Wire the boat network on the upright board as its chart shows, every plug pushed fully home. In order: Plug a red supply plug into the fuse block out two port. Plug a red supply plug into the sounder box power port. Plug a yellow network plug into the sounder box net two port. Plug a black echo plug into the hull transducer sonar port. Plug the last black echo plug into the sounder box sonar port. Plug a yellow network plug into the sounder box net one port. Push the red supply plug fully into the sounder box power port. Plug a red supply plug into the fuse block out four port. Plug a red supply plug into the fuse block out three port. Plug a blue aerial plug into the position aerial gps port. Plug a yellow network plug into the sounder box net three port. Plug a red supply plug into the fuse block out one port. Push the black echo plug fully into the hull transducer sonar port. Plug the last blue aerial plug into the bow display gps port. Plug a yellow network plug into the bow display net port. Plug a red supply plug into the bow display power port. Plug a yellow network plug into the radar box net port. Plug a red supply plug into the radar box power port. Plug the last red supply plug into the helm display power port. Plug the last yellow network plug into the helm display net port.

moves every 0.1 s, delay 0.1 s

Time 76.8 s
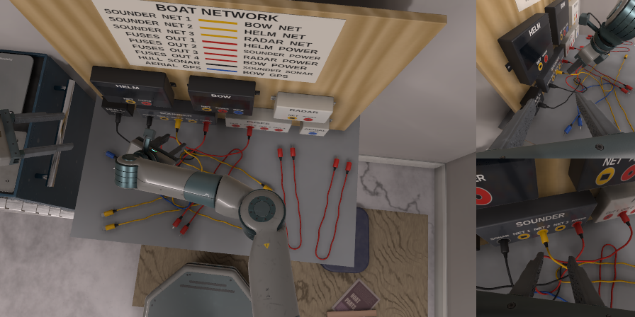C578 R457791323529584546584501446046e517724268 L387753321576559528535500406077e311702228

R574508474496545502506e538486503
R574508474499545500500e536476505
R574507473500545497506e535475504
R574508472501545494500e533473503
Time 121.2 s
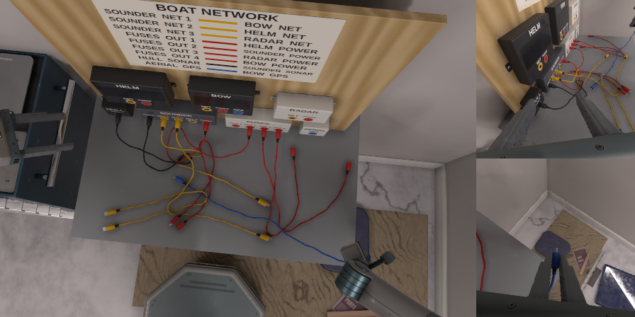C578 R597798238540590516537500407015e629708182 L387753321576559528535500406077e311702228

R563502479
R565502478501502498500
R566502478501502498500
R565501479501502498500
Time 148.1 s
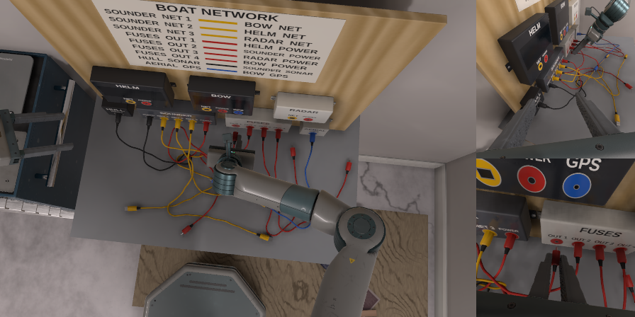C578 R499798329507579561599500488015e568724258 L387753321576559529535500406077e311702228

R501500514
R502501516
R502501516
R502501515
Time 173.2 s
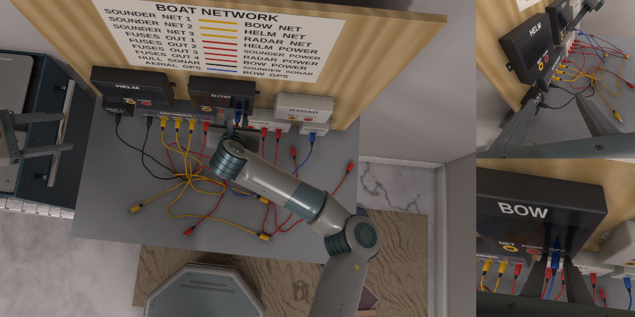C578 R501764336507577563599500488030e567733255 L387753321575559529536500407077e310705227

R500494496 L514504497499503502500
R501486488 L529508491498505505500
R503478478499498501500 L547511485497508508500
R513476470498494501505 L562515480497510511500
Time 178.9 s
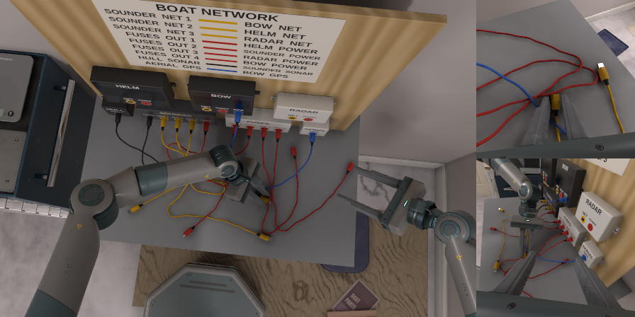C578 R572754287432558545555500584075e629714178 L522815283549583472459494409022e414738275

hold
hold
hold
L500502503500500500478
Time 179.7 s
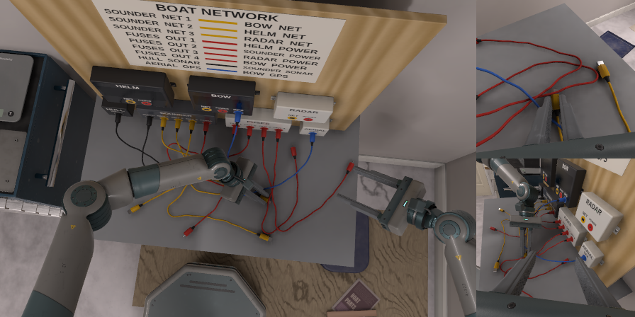C578 R572754287432558545555500584075e629714178 L522815283554580474457500410015e411740274

L495502504501496502500
L489501505501491503500
L482500501501486504500
L478498493501482503500
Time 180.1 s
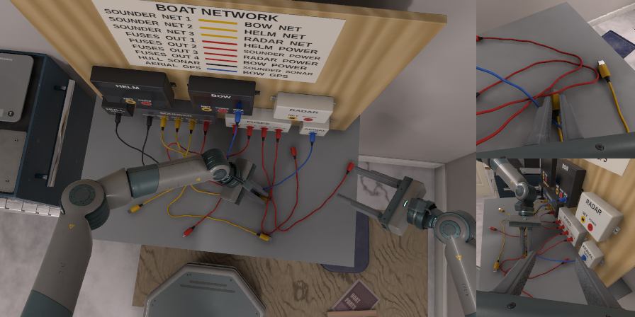C578 R572754287432558545555500584075e629714178 L521815283554581477460500408015e409739275

L476495482500482501500
L476491473499483498500
L475482469498487494500
L474475470498490492500
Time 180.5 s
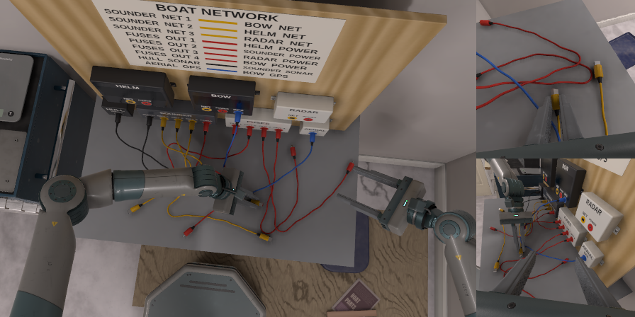C578 R572754287432558545555500584075e629714178 L513813277556582490481501402015e394733277

L477474477498493491500
L482479484498495493500
L489488491498497495500
hold
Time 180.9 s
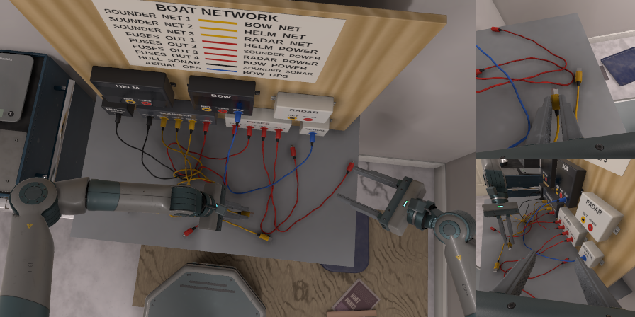C578 R572754287432558545555500584075e629714178 L506805270564577494489501401015e383733275

hold
hold
hold
hold
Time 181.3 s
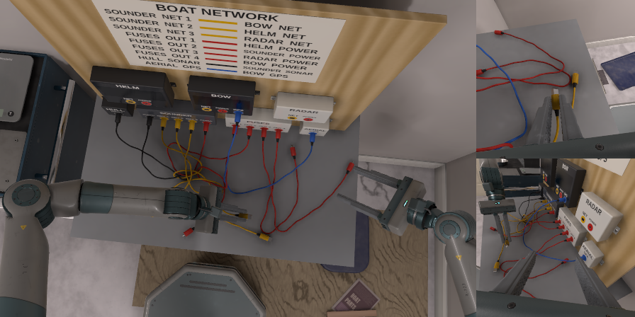C578 R572754287432558545555500584075e629714178 L505803269566575494490500400015e380733274

hold
L499503502
L498504502
R500501502
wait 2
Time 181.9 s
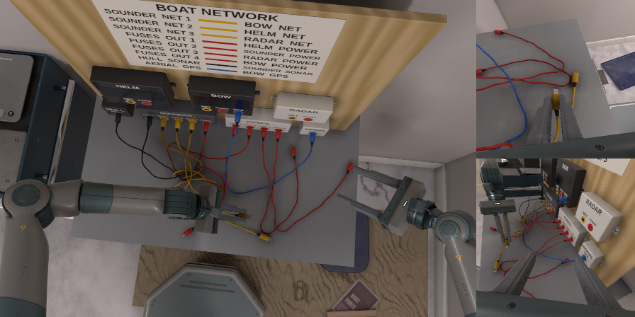C578 R572754287432558545555500584075e629714178 L505804269566575494490500400015e380734274

hold
L493498503498496501500
L487493505495491502500
L475485508490482502500
L464478511486474502500e459499487
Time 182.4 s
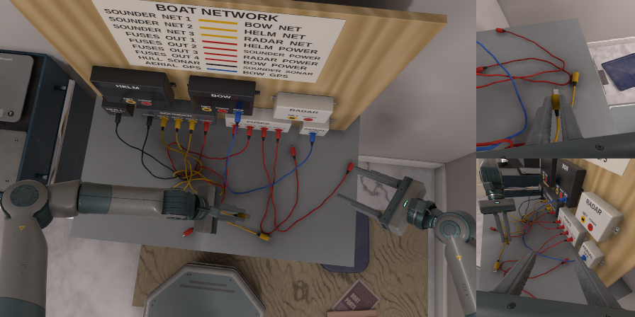C578 R572754287432558545555500584075e629714178 L504803269565576495494498400015e378734274

L456472514483467501500e451500482
L453468518481464499500e448497480
L456465524480463497500e451496479
L460463531480462496500e455494480
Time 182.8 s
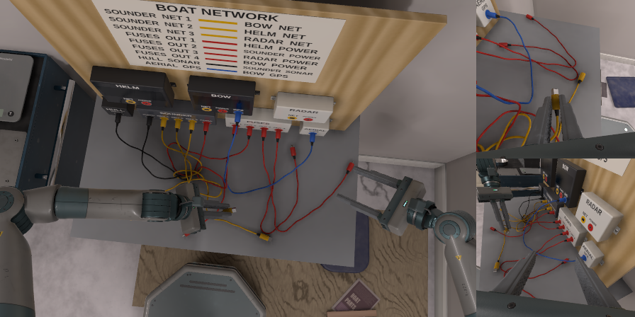C578 R572754287432558545555500584075e629714178 L491794272564576503526482405015e365733269

L465461539481462494500e462492482
L469460544482462492500e466491484
L472459549483463490500
L476460551485464489500
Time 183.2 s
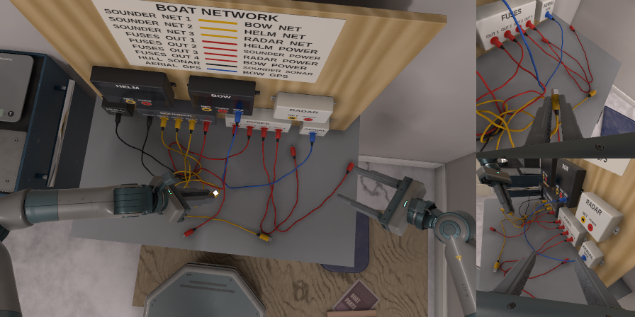C578 R572754287432558545555500584075e629714178 L480781283566574514560461430015e353731264

L483465555487466488500
L491472559489468488500
L500479563491471488500e505507500
L506484565493473488500e513509504
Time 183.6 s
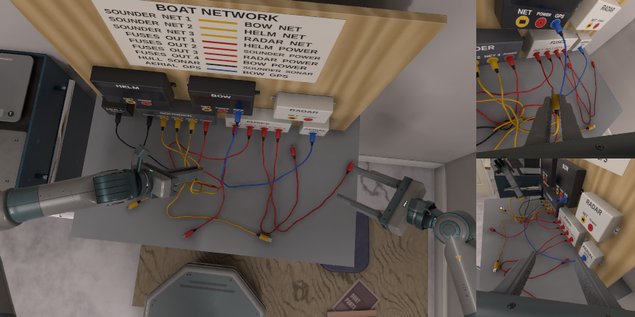C578 R572754287432558545555500584075e629714178 L473769300566569529574444464015e348731261

L508489564495476489500e516510505
L508493561497480490500e517510506
L506498552498485493500e514507505
L505502543
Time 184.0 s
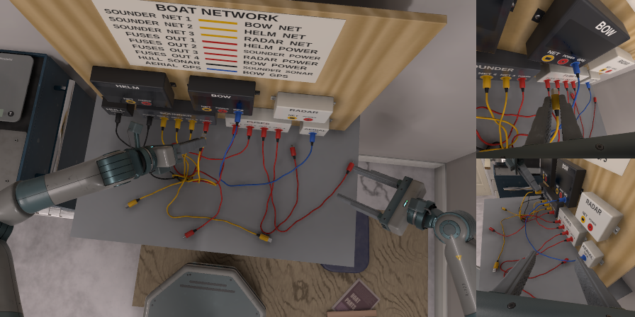C578 R572754287432558545555500584075e629714178 L476764319565564542573433489015e355734264

L503505531500495498500
L502505520
L500504512
hold
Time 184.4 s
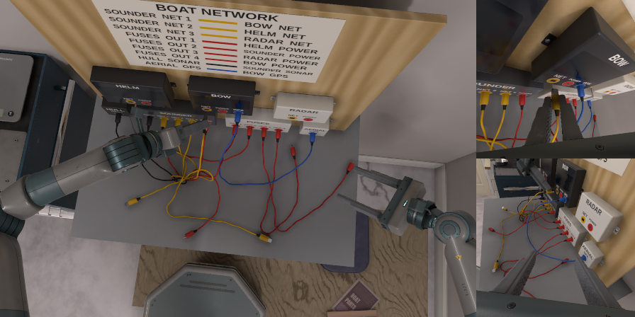C578 R572754287432558545555500584075e629714178 L477765330564561547571430495015e360735266

hold
hold
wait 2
L500502505
L501502508499501499500
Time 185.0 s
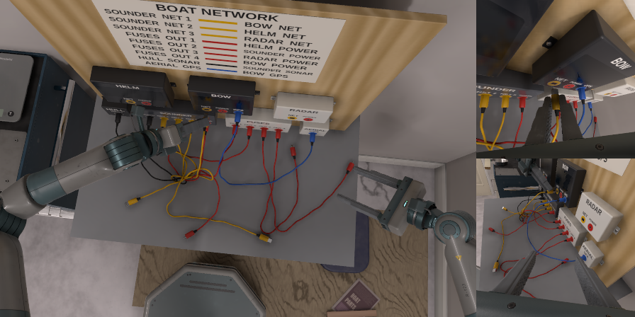C578 R572754287432558545555500584075e629714178 L477765332563561547571430495015e360735266

L501502512
L501502515
L501502517
L501502517
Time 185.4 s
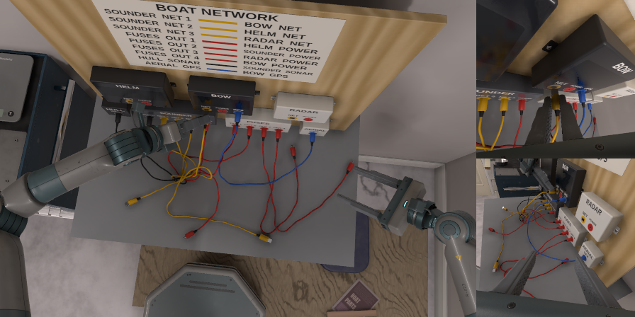C578 R572754287432558545555500584075e629714178 L478765334564561546571429495015e361735267

L500502519
L500502520
L500502520
hold
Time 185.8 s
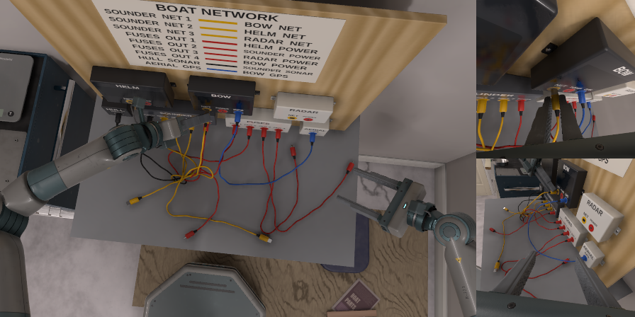C578 R572754286432558545555500584075e629714178 L478765335565562543571429495015e363733268

hold
hold
hold
hold
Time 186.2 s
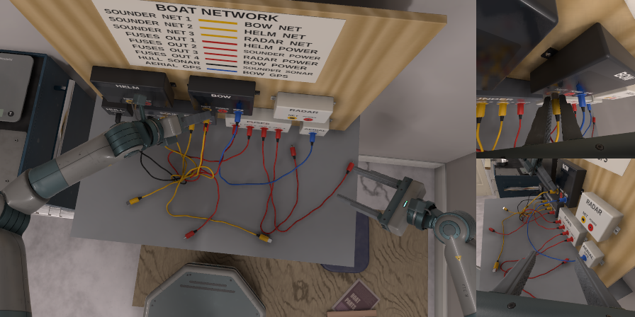C578 R572754287432558545555500584075e629714179 L478765337565562544570429495015e363733268

L498503510
L498503506
L497503501
L497503495e485500493
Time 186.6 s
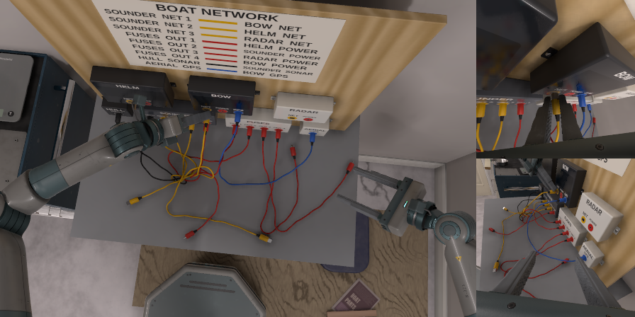C578 R572754287432558545555500584075e629714179 L478765337565562544570429495015e363734268

L497502492
L498502491
L498501494
hold
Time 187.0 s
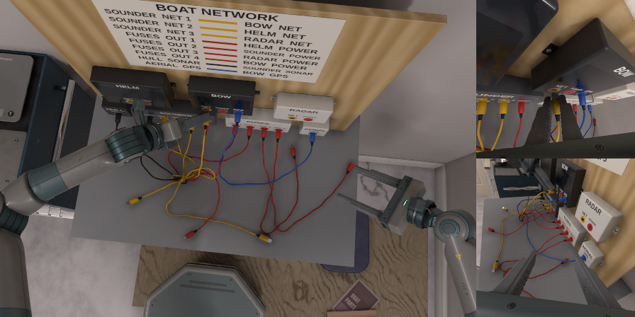C578 R572754287432558545555500584075e629714178 L478765335564561546570429495015e361734267

hold
hold
hold
hold
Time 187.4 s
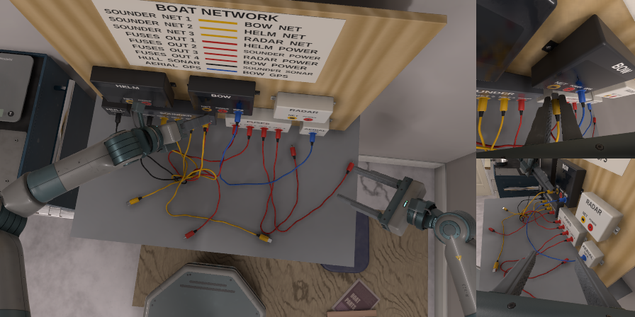C578 R572754287432558545555500584075e629714178 L478765334564561546571429495015e361734267

hold
hold
L499499498
L500497491500502500500
L503499477499506501500
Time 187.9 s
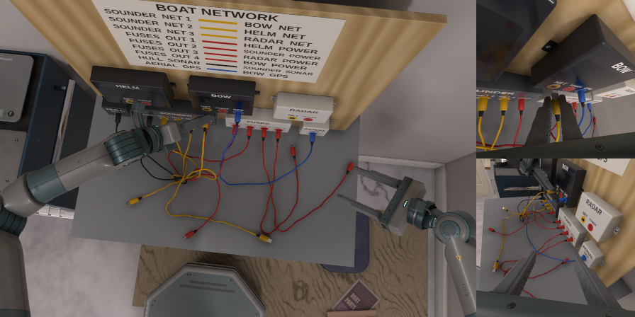C578 R572754287432558545555500584075e629714178 L477764333564561546571429495015e361734267

L508504462498512503500
L515515446497520505500
L520526435497527508500e494492500
L523536429498532509500e499494502
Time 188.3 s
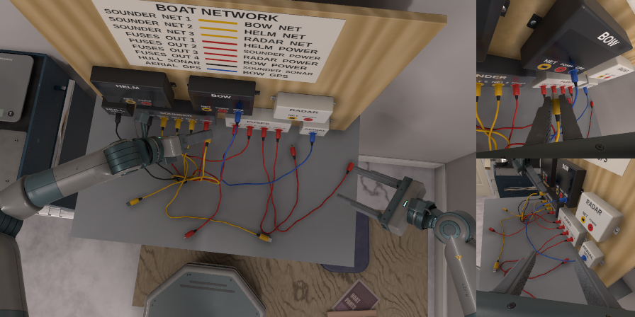C578 R572754287432558545555500584075e629714178 L481766320568564536572432486015e359734266

L523541426500534510500e504497503
L522547428503534509500e508505502
L520552432505532508500e511512500
L518559441507528507500e512519497
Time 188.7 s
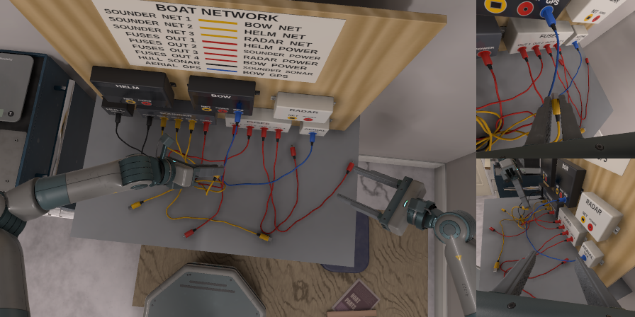C578 R572754287432558545555500584075e629714178 L488779297569571512569440460015e361734267

L516565451507524505500e512525494
L514569463507519503500e512529491
L512568474506514501500e511531488
L510559486505509500500e509526489
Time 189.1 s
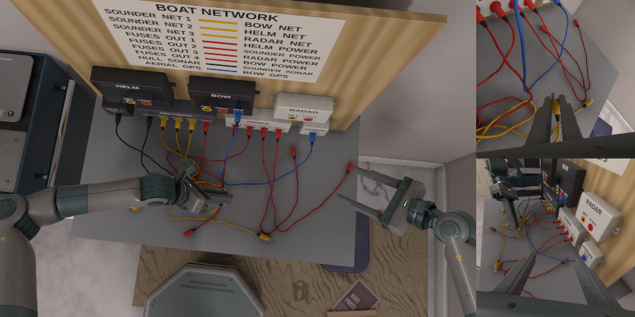C578 R572754287432558545555500584075e629714178 L494799281567574501559448438015e367741266

L508547495503505500500
L506532501
L504521502
hold
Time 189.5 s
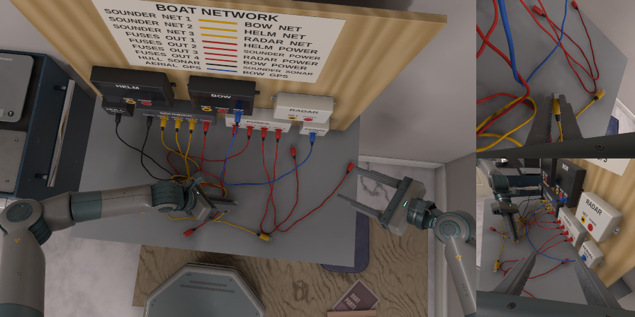C578 R572754287432558545555500584075e629714178 L497813278567574499555450433015e371748264

L500506503500500500515
hold
hold
hold
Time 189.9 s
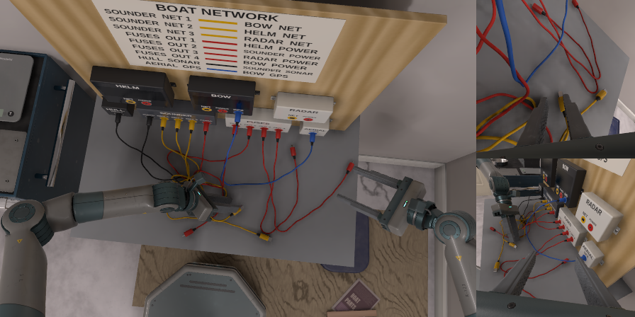C578 R572754287432558545555500584075e629714178 L497814278567574499554450433029e372749264

hold
hold
hold
L499498503
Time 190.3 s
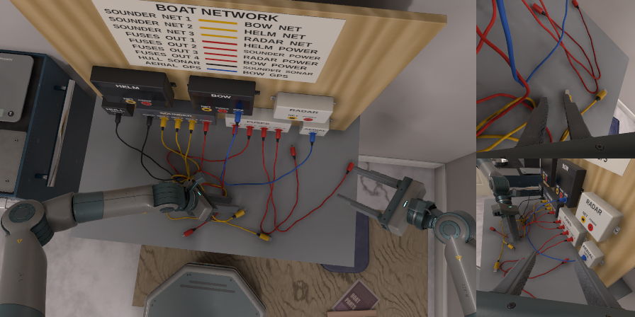C578 R572754287432558545555500584075e629714178 L497814278567574499554450433029e372749264

L499491502501501501510
L499477499506501503500
L499467495512503505517
L500468490521504506500
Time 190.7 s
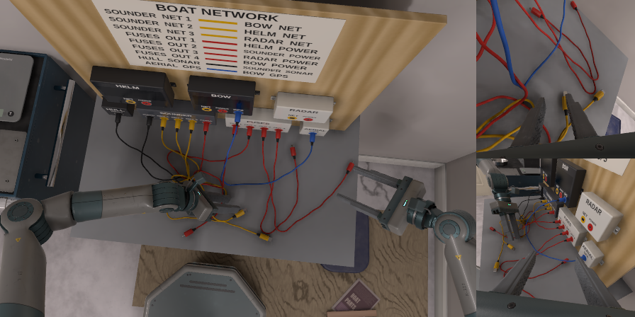C578 R572754287432558545555500584075e629714178 L497809278566575501555453431053e372748264

L501476487529506507515
L504490485533507506500
L507499487534507503505e510524488
L508504490527506501500
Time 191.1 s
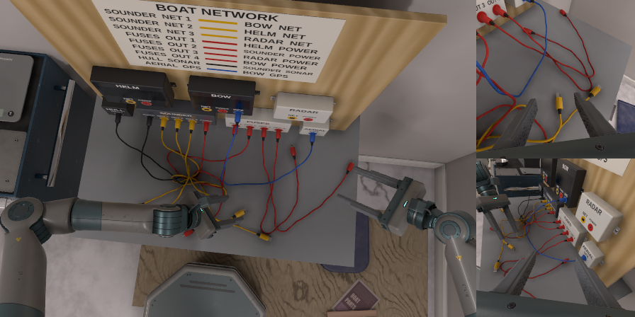C578 R572754287432558545555500584075e629714178 L498802273561577520552480417076e372748265

L507504494520504500500
L504504497511503500500
hold
hold
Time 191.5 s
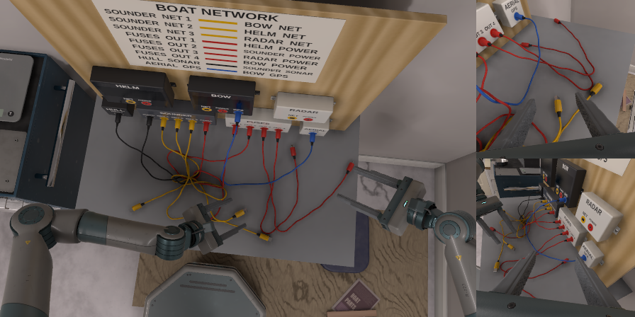C578 R572754287432558545555500584075e629714178 L500803270562571534548500412076e375754262

hold
L500502501500500500500
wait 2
L501507502500500500460
L502512503500500500460
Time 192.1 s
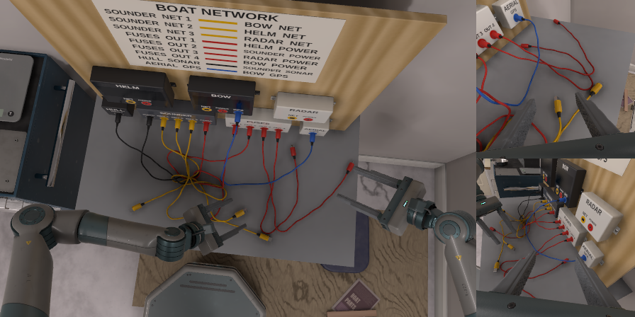C578 R572754287432558545555500584075e629714178 L500803270562571534548500412068e375754261

L504521504500500500465
L506527504
L505530503
L503529502
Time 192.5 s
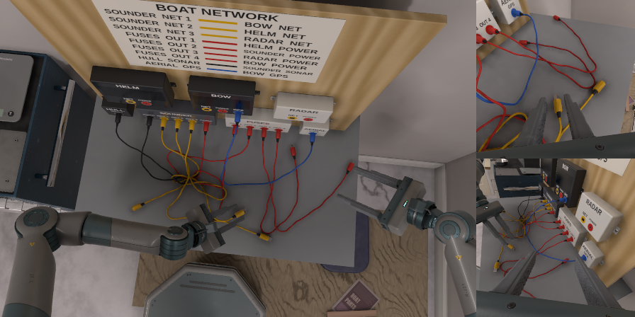C578 R572754287432558545555500584075e629714178 L502808271562571534548500412033e376757260

L501522502
L500515501e500516487
hold
L499505501
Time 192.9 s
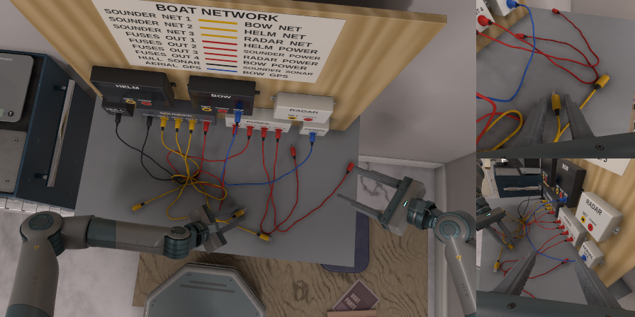C578 R572754287432558545555500584075e629714178 L502815271562571534548500412033e377761257

hold
hold
hold
L500502502500500500467
hold
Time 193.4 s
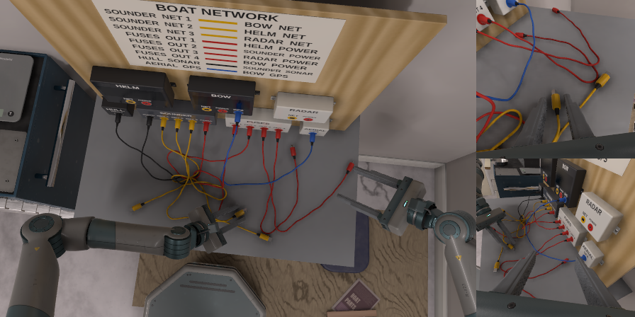C578 R572754287432558545555500584075e629714178 L502815271562571534548500412033e377762256

hold
hold
L499500501
L499495501
L499489501
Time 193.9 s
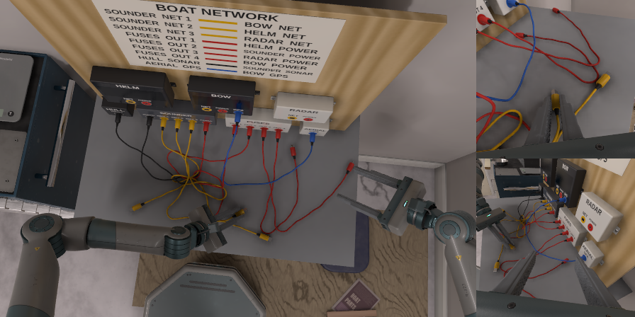C578 R572754287432558545555500584075e629714178 L502815272562571534548500412016e377762256

L500483501
L500482501
L500485501
L499491501499500500500
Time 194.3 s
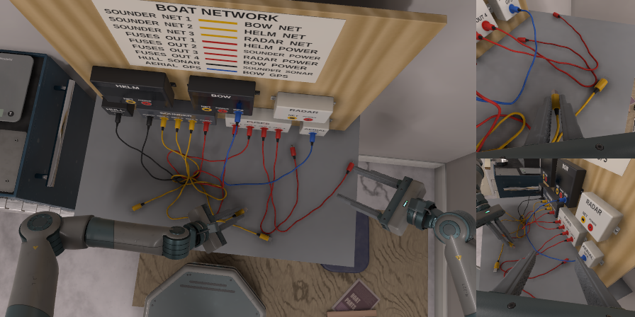C578 R572754287432558545555500584075e629714178 L502810272562570534548500412016e377760257

L499496501
hold
hold
hold
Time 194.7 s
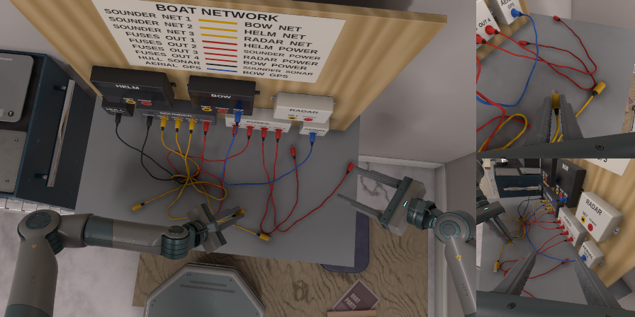C578 R572754287432558545555500584075e629714178 L502807271562571534548500412016e376759258

L496496505497497499500
L492490509492493499500e495494503
L484477517484486496500e489487505
L479467525477481493500
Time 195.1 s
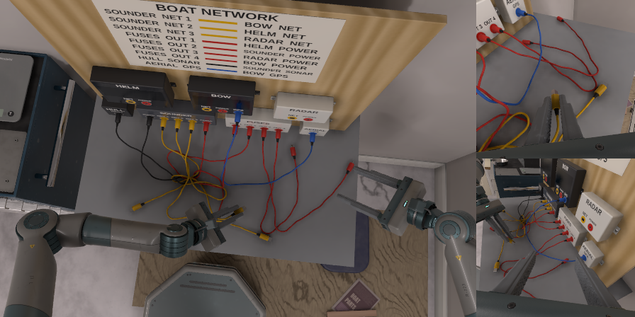C578 R572754287432558545555500584075e629714178 L501805273561572534552495415016e376759258

L477457532474477488500
L477452539473474484500
L480447544476473480500e472490495
L482445550479472477500e473495491
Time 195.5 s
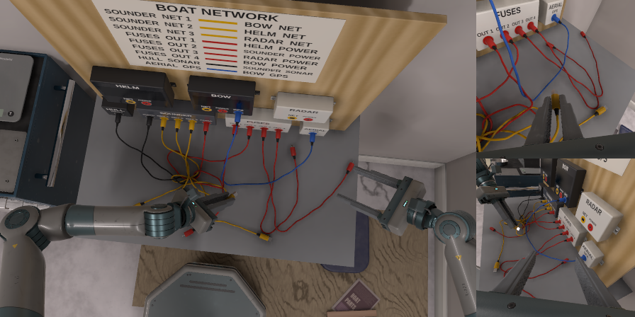C578 R572754287432558545555500584075e629714178 L493789285564571529570462440016e367752260

L483444556484471474500e475502486
L481447561488470472500e479512480
L477452567493468470500e484523474
L473459571497467470500e491533469
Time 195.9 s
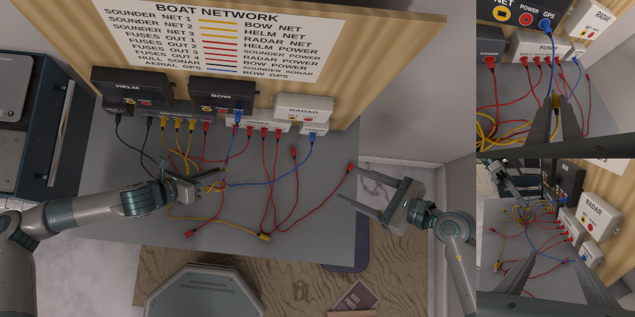C578 R572754287432558545555500584075e629714178 L488773300571559538570437468016e362752257

L471468571500467472500e500540466
L471478567502469476500e509542467
L477492556502477482500
L485505545502484489500
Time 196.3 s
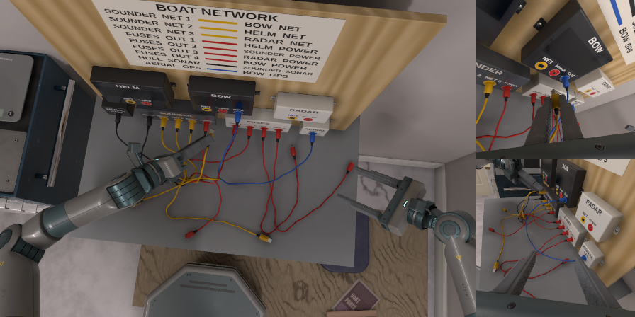C578 R572754287432558545555500584075e629714178 L480762321568539562555417491016e361761249

L493511531
L498512519
L499509510
hold
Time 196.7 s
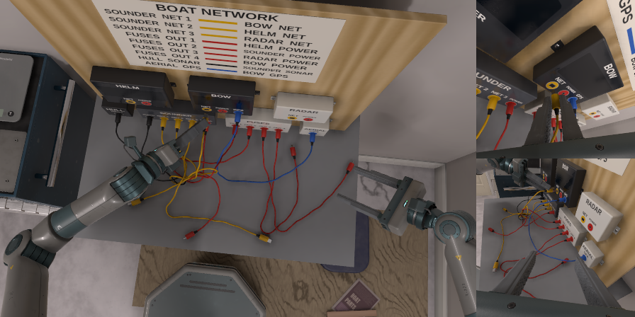C578 R572754287432558545555500584075e629714178 L477764331564533569550414495016e365768246

hold
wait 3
L500502502
L501502502500500499500
hold
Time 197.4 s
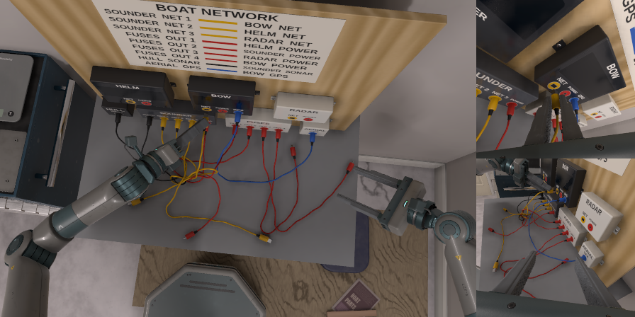C578 R572754287432558545555500584075e629714178 L477765331564533569550414495016e366768245

hold
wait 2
L499503505
L499503507500500501500
L499503508
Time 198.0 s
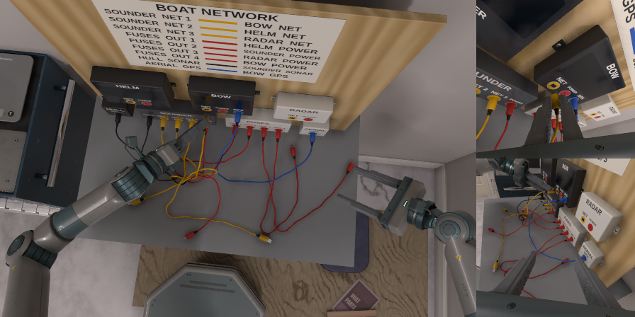C578 R572754287432558545555500584075e629714178 L477765331564533570550413495016e366768245

L499502508
hold
hold
hold
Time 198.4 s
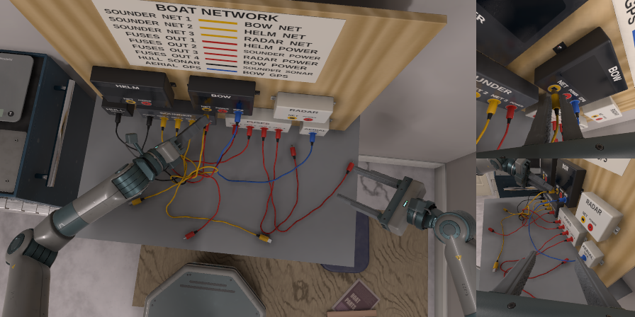C578 R572754287432558545555500584075e629714178 L477765333564533570550414495016e367768246

hold
L499502505
L500503508
L500502513e497497502
L501502516e498496503
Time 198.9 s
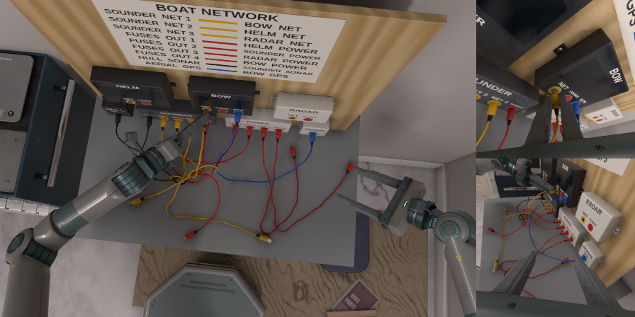C578 R572754287432558545555500584075e629714178 L477765335564533570550414495016e367767247

L500502516e498496503
L500502515e499498501
L500502513500499499500e499501499
hold
